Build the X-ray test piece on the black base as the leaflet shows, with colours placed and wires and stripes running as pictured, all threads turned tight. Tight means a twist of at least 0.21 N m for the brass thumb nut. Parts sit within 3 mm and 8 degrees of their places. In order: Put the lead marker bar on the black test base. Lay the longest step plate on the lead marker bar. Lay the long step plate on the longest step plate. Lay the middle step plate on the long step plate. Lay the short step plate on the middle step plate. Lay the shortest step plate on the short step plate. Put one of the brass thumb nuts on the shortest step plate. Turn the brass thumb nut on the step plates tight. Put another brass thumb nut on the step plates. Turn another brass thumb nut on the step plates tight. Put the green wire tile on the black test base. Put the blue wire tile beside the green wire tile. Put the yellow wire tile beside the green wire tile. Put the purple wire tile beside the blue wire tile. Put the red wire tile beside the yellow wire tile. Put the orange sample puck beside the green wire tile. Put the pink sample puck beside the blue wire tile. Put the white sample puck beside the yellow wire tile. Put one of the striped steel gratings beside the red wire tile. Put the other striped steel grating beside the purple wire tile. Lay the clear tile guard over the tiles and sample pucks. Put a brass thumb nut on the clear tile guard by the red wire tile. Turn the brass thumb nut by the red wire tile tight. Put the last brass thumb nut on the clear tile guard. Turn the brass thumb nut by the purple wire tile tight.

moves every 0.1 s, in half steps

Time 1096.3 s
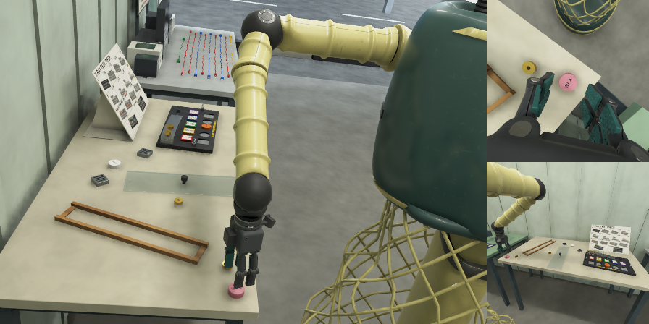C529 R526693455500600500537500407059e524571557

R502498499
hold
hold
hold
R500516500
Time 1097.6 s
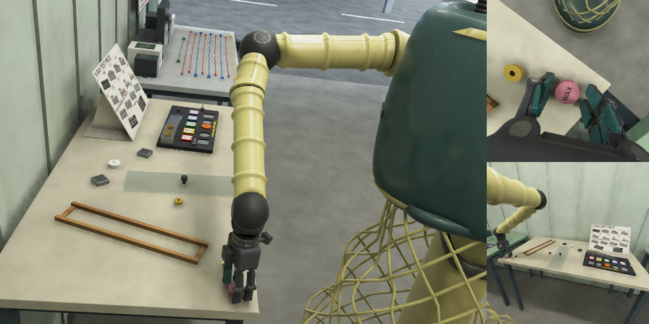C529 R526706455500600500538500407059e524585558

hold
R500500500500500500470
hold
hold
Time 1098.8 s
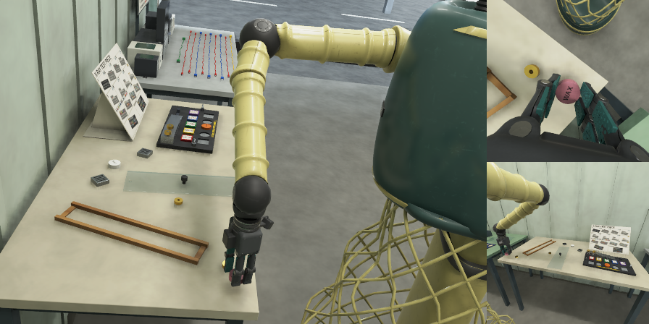C529 R525695460499600500540500408039e523578562

R490462577499488498500e499460580
R487478594499486498500e503470593
R484490603499484498500e507472595
R484500608499484498500e511480597
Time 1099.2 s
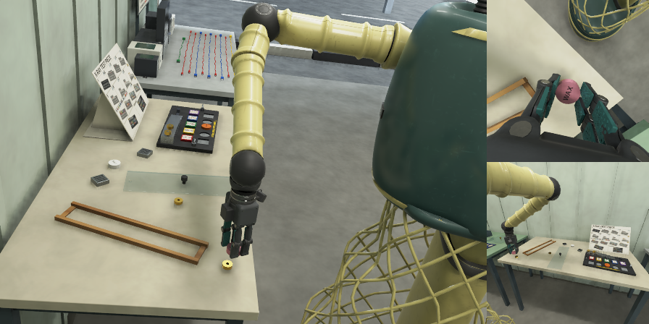C529 R522691478500600499548499412039e524571581

R484500608500484500500e515482596
R484502608500484500500e519484591
R484500608500486500500e523480593
R484496608500486500500e526480591
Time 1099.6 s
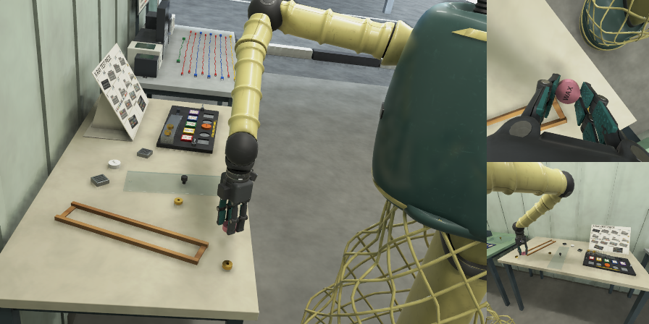C529 R518691504500600498559498419039e528567602

R486500607500484500500e529482589
R483502606500484500500e533482587
R483500606500484500500e537484586
R484500608500484500500e539482582
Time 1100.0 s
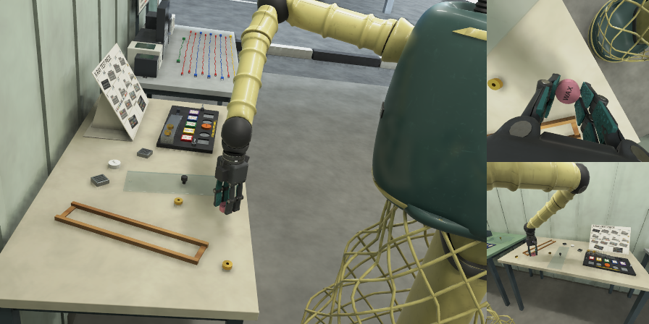C529 R514692527500600497569498427039e535563621

R486498607499484498500e543484580
R484498608500484500500e547486582
R485500605500484500500e548490576
R485500605498486501500e551488574
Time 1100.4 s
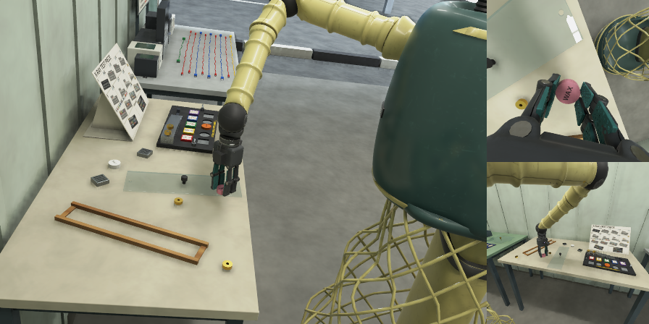C529 R511691551500600496577497436039e545560639

R486500607498486501500e552490569
R484498608500484500500e554492568
R483500606500484500500e553496563
R483500606500484500500e551496557
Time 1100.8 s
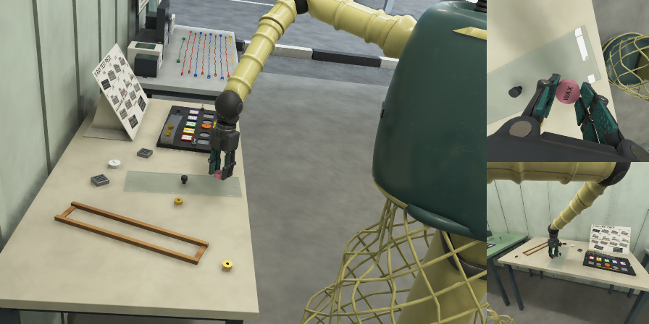C529 R508691571500600495583497444039e557559654

R484500608500484500500e557496558
R484500608500484500500e557500555
R485500605498486501500e553506549
R483498606499486503500e553502546
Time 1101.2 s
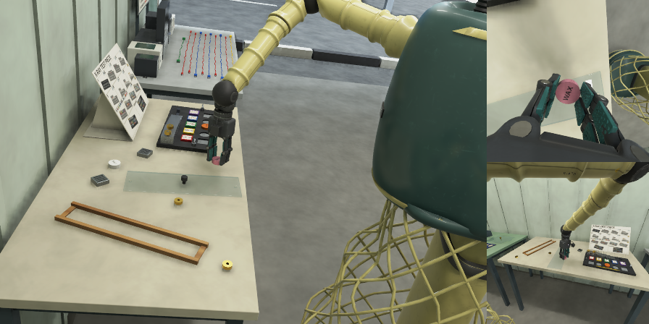C529 R503691597501600494590497456039e569559666

R483500606501484502500e550504541
R485500605500484500500e548512538
R485498605498484501500e545512534
R486500607499484503500e543512531
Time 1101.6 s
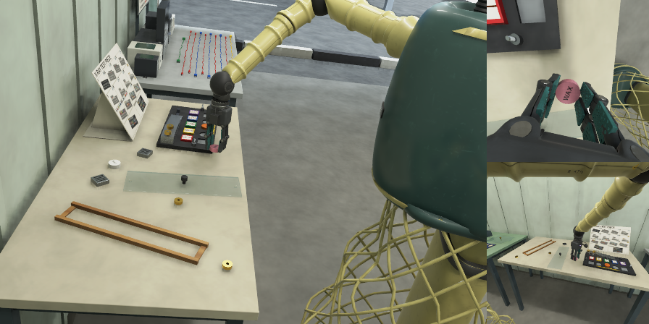C529 R500691621501600493594497467039e580561675

R484500608501484502500e541512528
R483500606500486500500e536516524
R483498606498486501500e535516522
R485498605499484503500e534516521
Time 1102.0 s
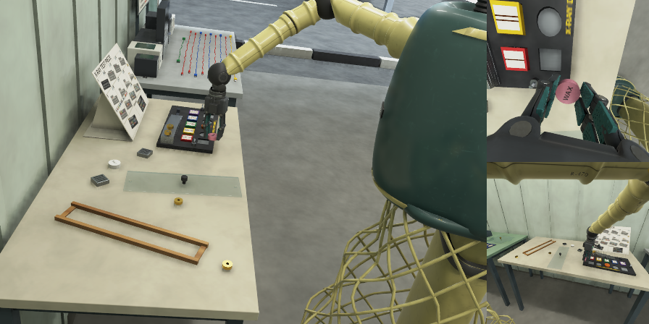C529 R496691641501600492597497477039e588564681

R485500605501484502500e525516515
R483500606501484502500e517516510
R483498606499484503500e514520510
R485498605499484503500e513520508
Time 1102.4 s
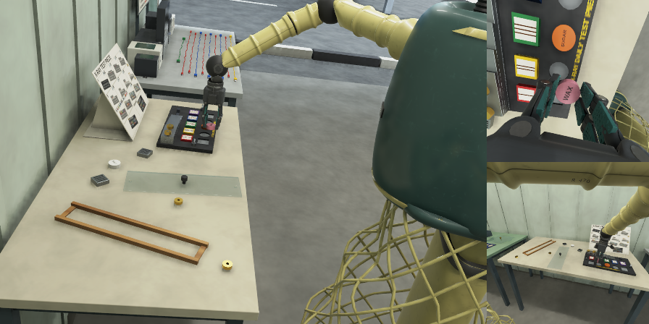C529 R492691668501600491600498491039e593568683

R486498607501486502500e505522504
R485500605501486502500e501526502
R484498601501484502500e496528501
R486500592501486502500
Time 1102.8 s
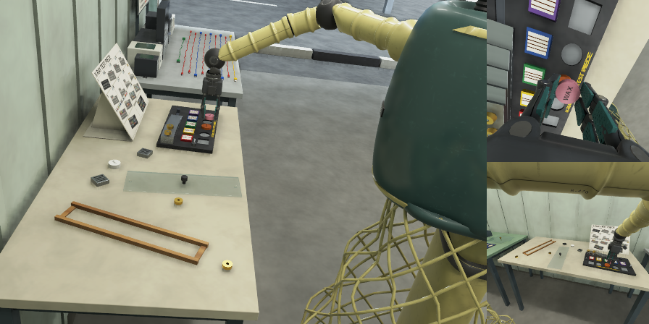C529 R489691690501600490600499502039e593574684

R488506578501488502500
R490508556501492502500
R495516535501496502500
R497518517501498502500
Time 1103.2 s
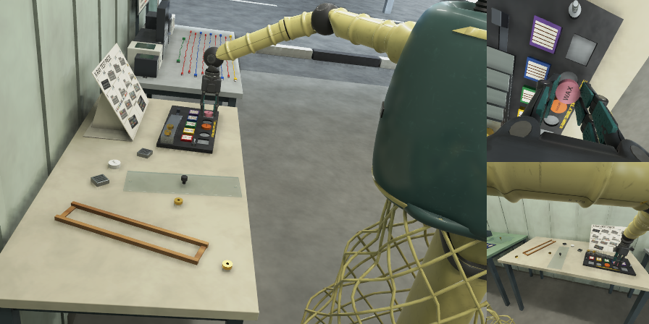C529 R487694702501599490600500507039e590579682

R499514506
R499508498
hold
hold
hold
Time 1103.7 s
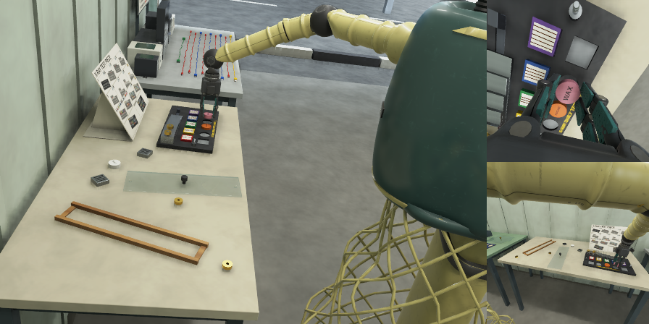C529 R487696702500600490600500508039e589580681

hold
hold
hold
R501496497
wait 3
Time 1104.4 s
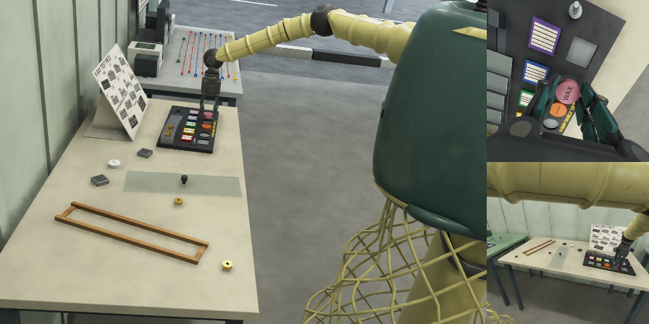C529 R487696702500600490600500508039e589580682

R501506494
R501514494
R501516494
R501514497
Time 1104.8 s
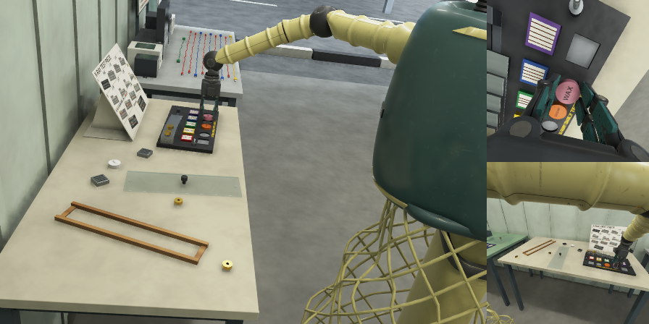C529 R487698701501600490600500508039e589581681

R500512500
R500510500
R500506500
R499502503
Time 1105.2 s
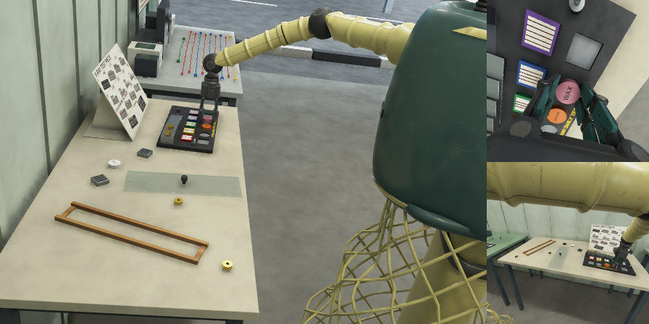C529 R487701701501600490600500508039e588583680

R501500502504500499500
R501502497508500502500
R501504494513500501500
R501504494514500500500e500490500
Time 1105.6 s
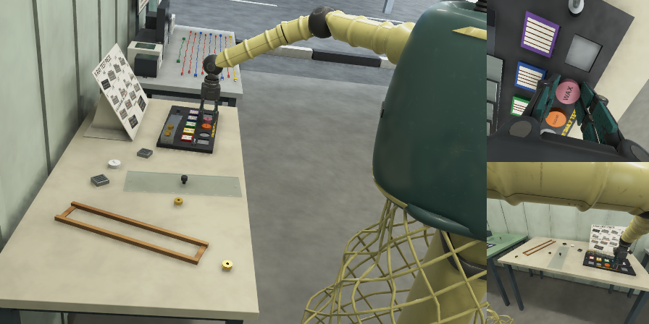C529 R487702702500600496600500508039e588581680

R499502496510500500500
hold
hold
R502498499500500500511
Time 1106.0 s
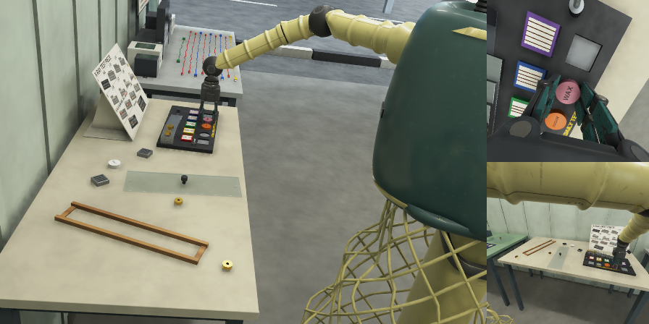C529 R487702701500600500600500508039e588581680

hold
hold
hold
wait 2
R499490498
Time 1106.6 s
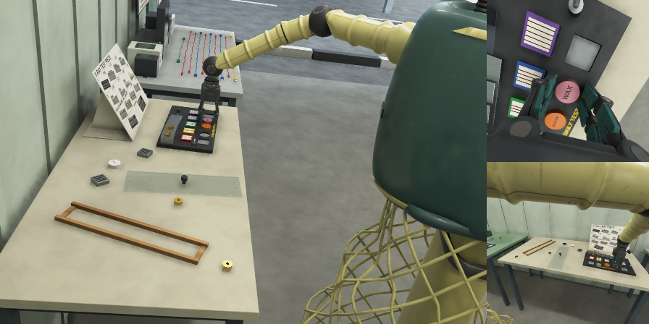C529 R487702701500600500600500508050e588581681

R501480497
R501460497
R501446497
R499438498
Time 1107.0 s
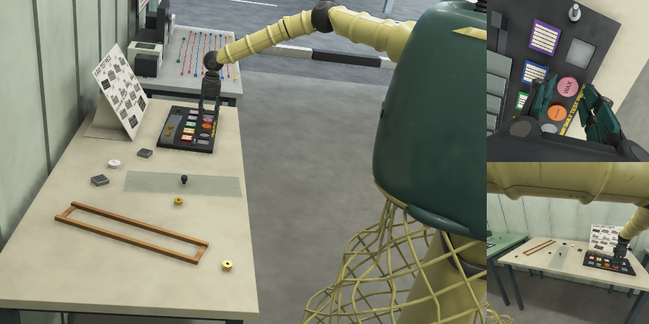C529 R487695701500600500600500508050e590576682

R501442497e518472509
R501456497
R500472500
hold
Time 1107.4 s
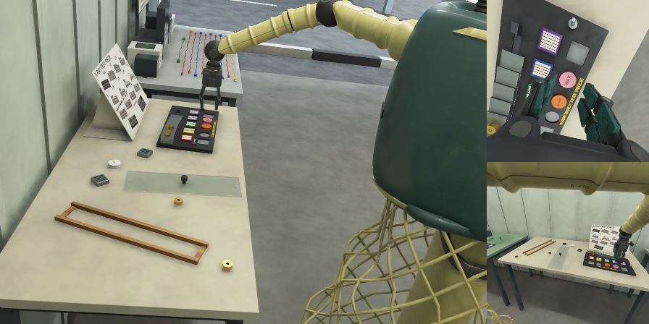C529 R487685701500600500600500508050e593571683

R499496498
R501498497
hold
hold
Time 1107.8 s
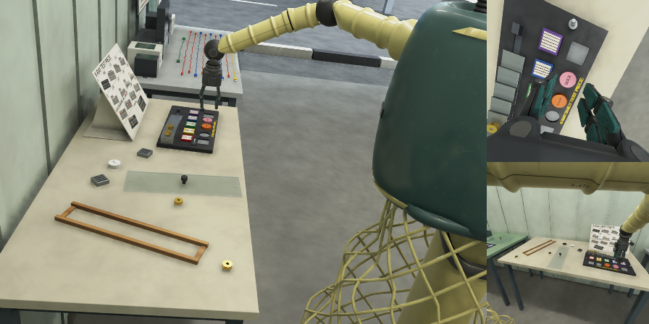C529 R487685701500600500600500508050e593571683

hold
B503500498
B513500491
B525500482
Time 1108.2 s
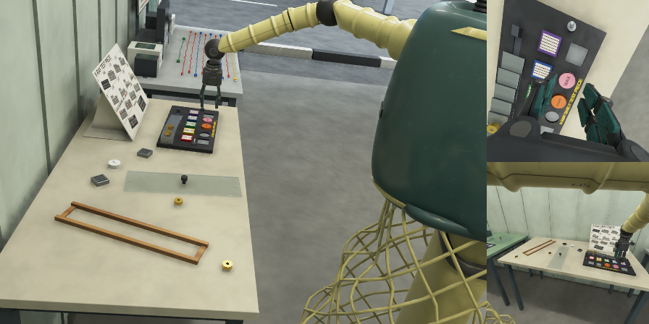C529 R488684703500600500600500506050e592571685

B537499474
R498506504 B546499468
B550498465
B551498464
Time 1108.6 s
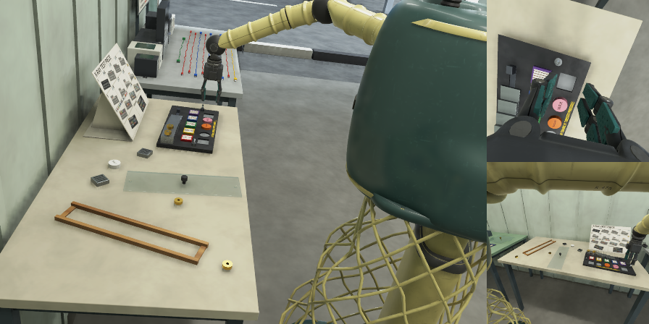C529 R488685724500600500600500497050e591571695

B548499468
B540499473
B529499479
B516500489
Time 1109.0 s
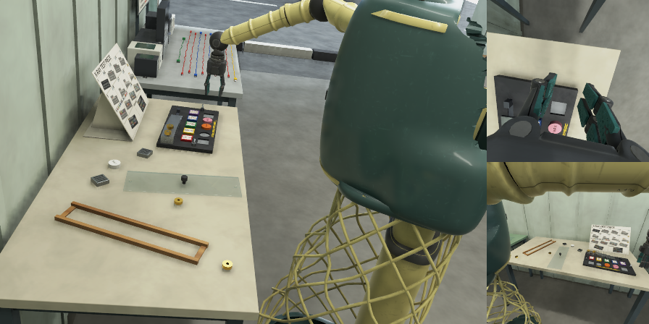C529 R490686743500600500599500489050e591571705

R503492493
hold
hold
hold
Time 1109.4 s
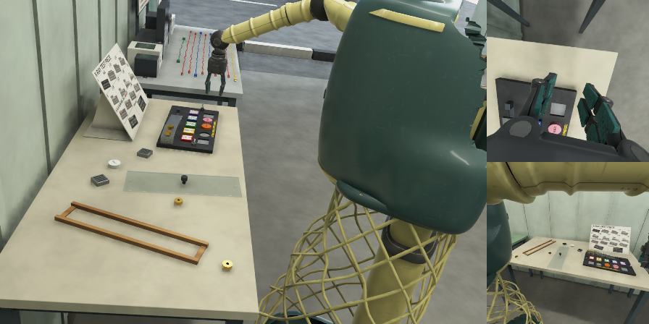C529 R490684743500600500599500488050e590571706

hold
hold
hold
hold
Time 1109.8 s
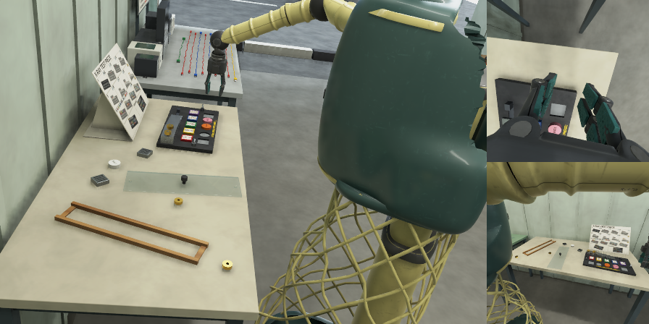C529 R490685744500600500599500488050e590571706

R498498497
hold
R497500492500502500500
R492500481500504500500
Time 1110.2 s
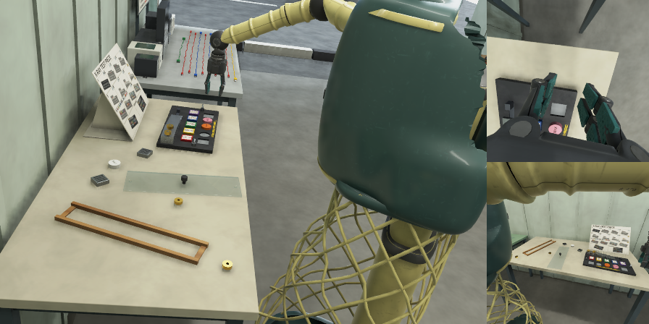C529 R490685743500600500599500488050e590571706

R480498460500506500500
R470498438500512500500
R460500421500516500500e474490491
R454502408500518500500e465490488
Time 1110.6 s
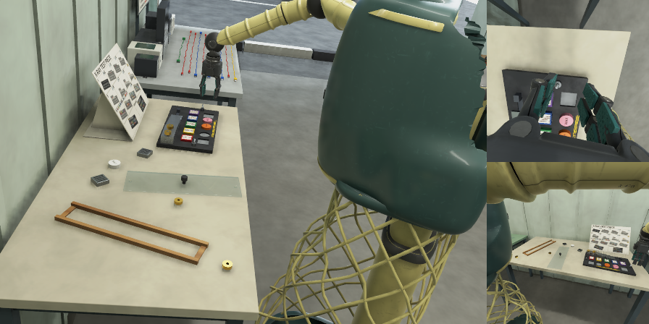C529 R484685731500600500598500480050e586568704

R450502403500518500500e458490485
R450500403500518500503e457490483
R450502403500518500500
R450502403500518500500
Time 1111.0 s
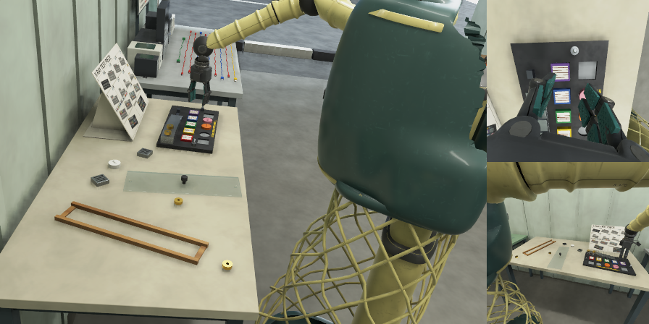C529 R473686710500600500594500466053e576566701

R449502401500520500500e446490474
R450500403500520500500e449496475
R452502402500518500500e446496471
R450502403500518500500e440494466
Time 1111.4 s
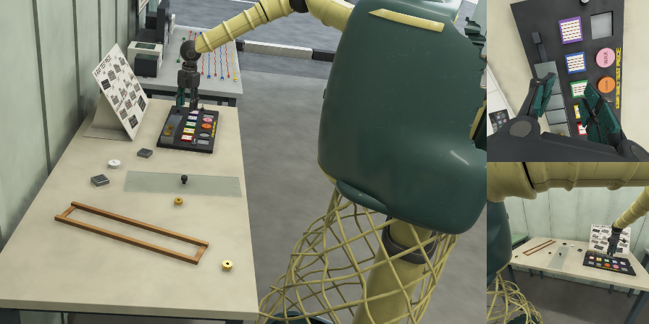C529 R463686689500600501588500453053e564564695

R450502403498518501500e442494465
R449502401498518501500e442496462
R452502402500520500500e440498459
R450502403500520500503e438502455
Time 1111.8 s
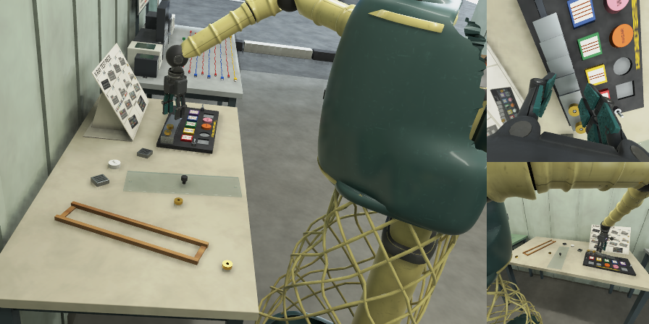C529 R452687668500600500581500441053e551563686

R450502403500518500500e441500453
R450502403500518500500e438502448
R450500403500518500500e442502447
R452502405500518500500e443504445
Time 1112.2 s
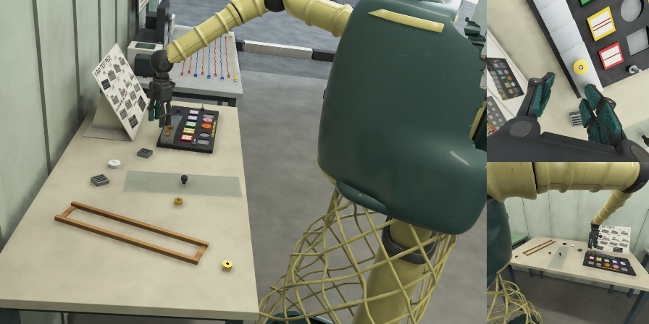C529 R443688650500600500573500431056e538563675

R452504405500520500500e443508442
R450502403499520503500e445508441
R450502403499518503500e448506439
R450502403500518500500e446512432
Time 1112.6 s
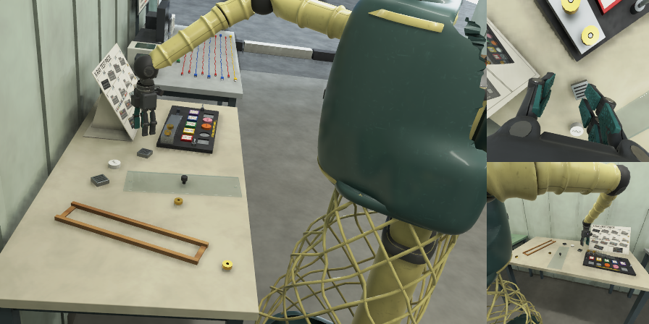C529 R431688626500600500561500420056e526565662

R450502403500518500500e446514428
R450502403500518500503e450516427
R453502406501518502500e455512427
R456504407501518502500e456518426
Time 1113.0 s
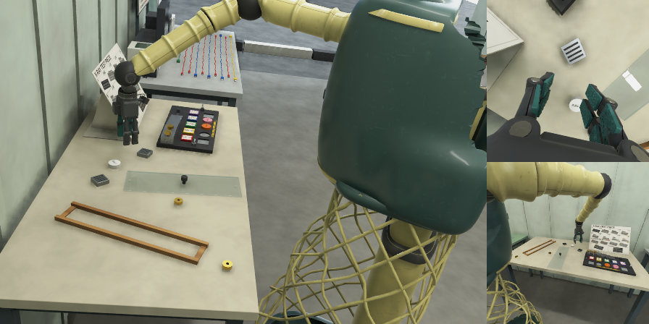C529 R420689605501600500549500413059e515568645

R460506421501516502500
R467510438498512501500
R477512460498508501500
R491514480
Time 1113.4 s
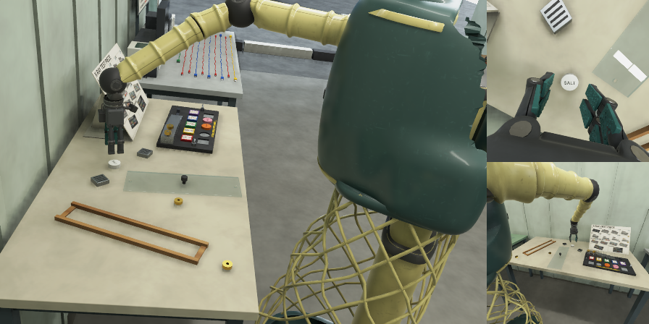C529 R413691591501600500540500408059e508573633

R497510492
hold
hold
hold
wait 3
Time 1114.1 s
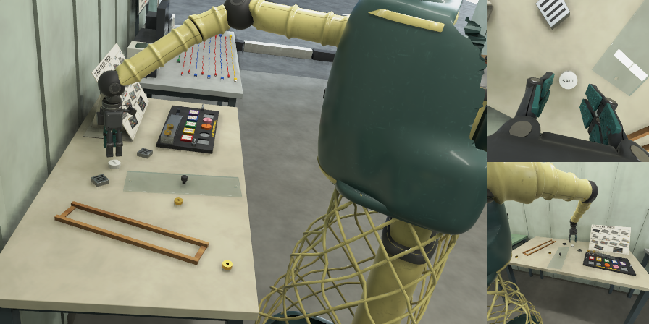C529 R413693590500600500540500408059e508574632

R501500502
hold
R501500502
hold
R500500500
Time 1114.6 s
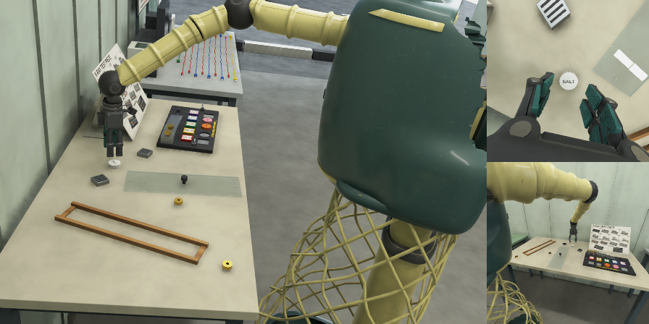C529 R413693591500600500540500408059e508574632

hold
R503510501
R504526502
R506540501e499532498
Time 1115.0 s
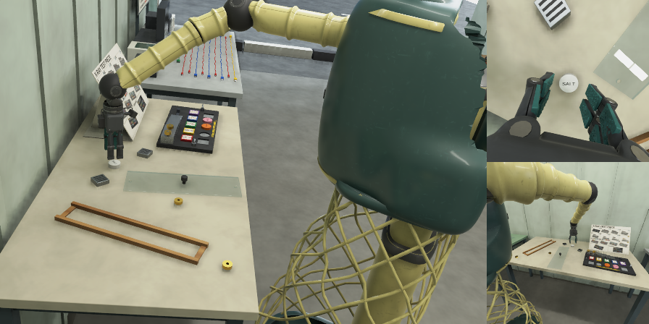C529 R413696591500600500540500408059e508575632

R506548501
R506546501
R500532500
R499518498
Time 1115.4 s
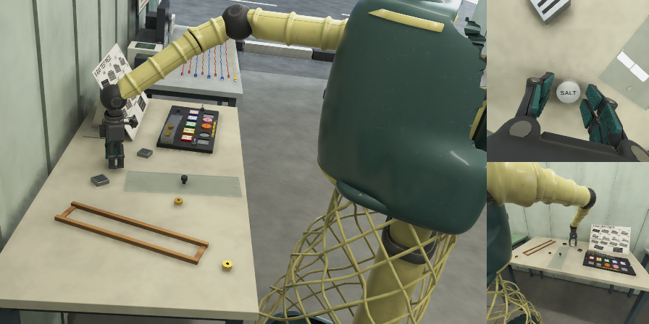C529 R414705591500600500540500408059e507582631

R500506500
hold
hold
R500500500501500502469
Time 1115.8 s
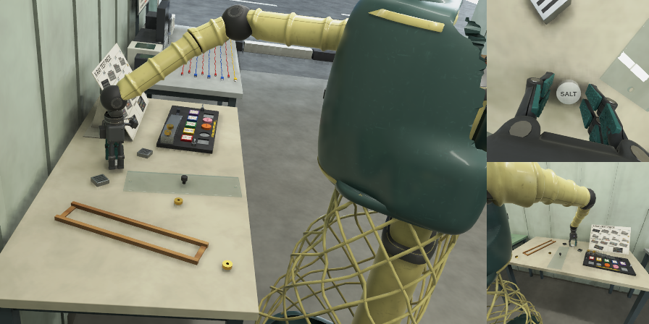C529 R414705591500600500540500408059e507583631

hold
R501500497500500500500
hold
hold
hold
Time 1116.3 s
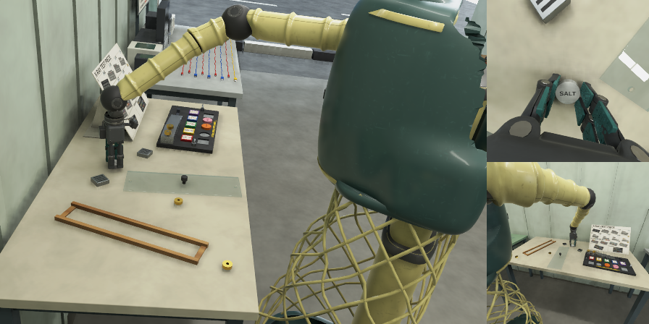C529 R414705591500600500540500408039e507582630

R500486500
R501470502
R502448503500498500500e504466517
R506430505499496498500e509456528
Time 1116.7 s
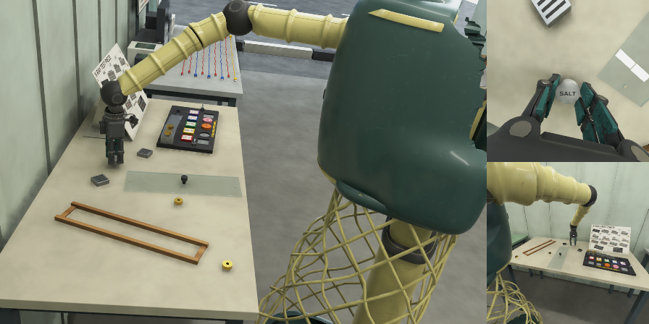C529 R414701591500600500540501408039e508578632

R516422516499486498500
R528430530499474498500
R541450542499460498500
R552470554498450497500e540472569
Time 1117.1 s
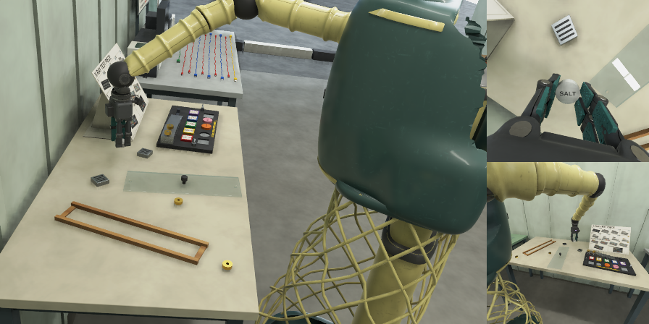C529 R420685597500600500557500418039e513565642

R559488561498446497500e543488573
R559496564498444497500e546492570
R560500563498442497500e545494566
R561500560499442496500e546500563
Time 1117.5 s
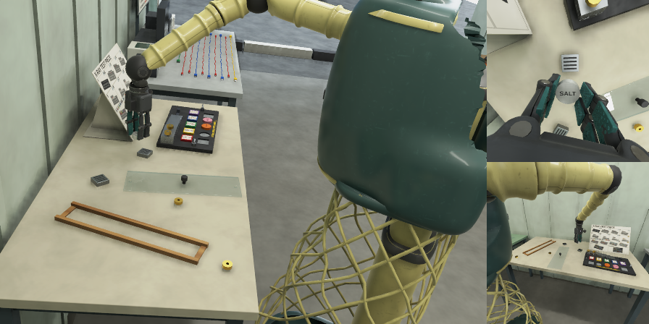C529 R431683609501600499583498444039e523563658

R559500561498442497500
R559502561498444497500
R560500563496444498500
R559498561496442498500e557500558
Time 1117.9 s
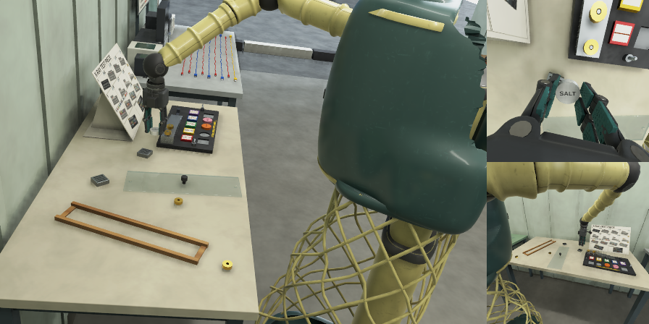C529 R445684624504600499599496489039e534561671

R559498561496442498500e558504557
R559500561498444497500e557502551
R559500564496444498500e557500548
R559500561496444498500e563502549
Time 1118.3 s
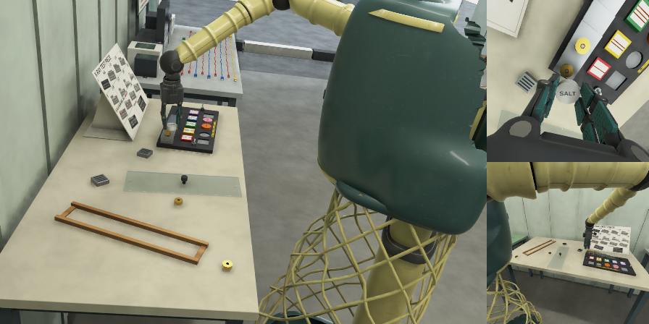C529 R458684638505600498595495532039e547562683

R559498561496444498500e563500546
R559500561496442498500e560502541
R559502561494442499500e564502541
R559502561494444499500e566506540
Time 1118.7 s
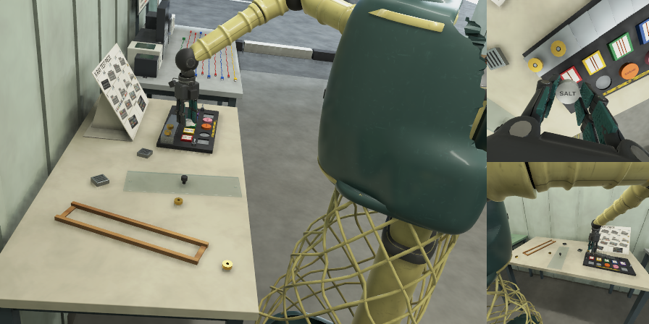C529 R470684652507600497572497569039e561562692

R558502560496446498500
R553506556496448498500
R546520546496456498500
R538532537497464499500e534522518
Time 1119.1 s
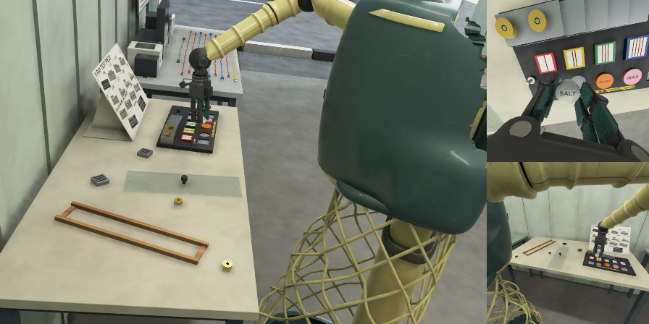C529 R482686664509600497542499591039e573563699

R525540526497474499500
R516542516497486499500
R506532505500494500500
R500522500
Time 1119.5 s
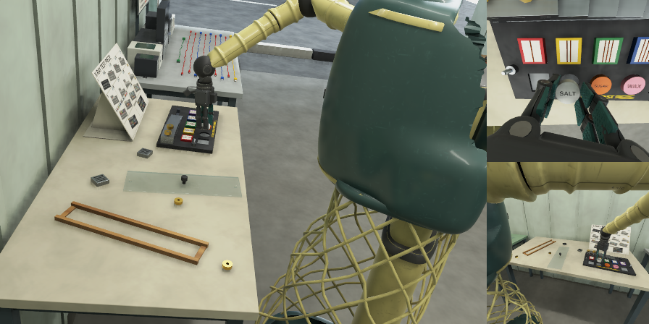C529 R486694668510599496529501596039e575568700

R499508498
hold
hold
hold
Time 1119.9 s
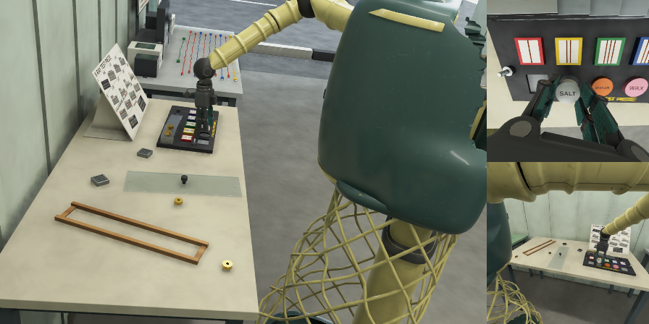C529 R486696668509600497529500596039e574569700

hold
hold
hold
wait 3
R502508499500498500500
